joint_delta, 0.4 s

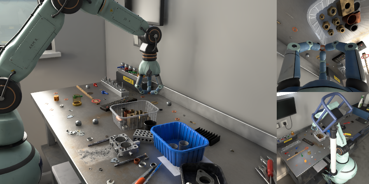R joints 6 23 87 1 60 -122, 519 -52 110, 1 0 -100, -43 90 0, 15, tips 0 -17 132, 13 7 132, -13 7 132. Torso joints 237. Base. Camera -67 -917 488, 49 80 -34, 85 -52 1

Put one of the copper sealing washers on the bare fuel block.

R501500499501500499485t500503498i496498497m505497497 B500537501
